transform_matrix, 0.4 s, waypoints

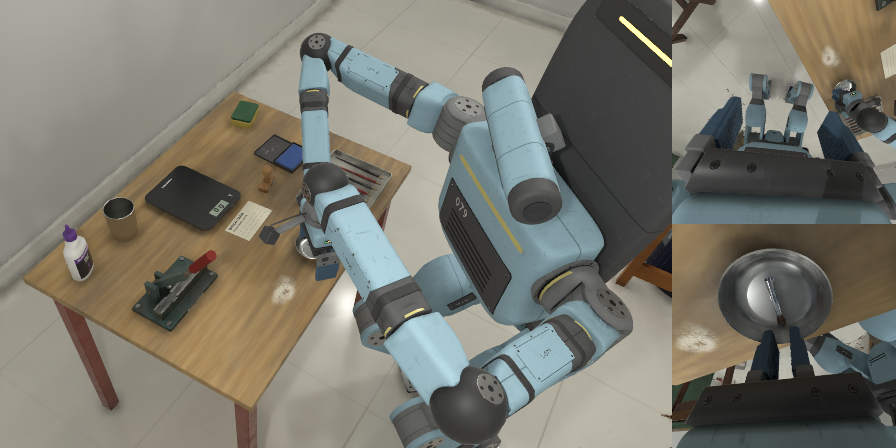R 395 -215 44, -9 20 -97, -91 -42 0, 17. L 510 40 379, 0 0 -100, 0 -100 0, 94. Camera 760 678 1238, -27 -61 -75, -95 30 10
right matrix: 0.406 -0.909 -0.093 0.395 -0.886 -0.417 0.204 -0.215 -0.225 0.000 -0.974 0.044; gripper: 0.017
left matrix: 1.000 0.001 0.000 0.510 0.001 -1.000 0.000 0.040 0.000 0.000 -1.000 0.379; gripper: 0.094

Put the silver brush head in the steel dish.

right matrix: 0.406 -0.909 -0.093 0.392 -0.886 -0.417 0.204 -0.207 -0.225 0.000 -0.974 0.095; gripper: 0.062
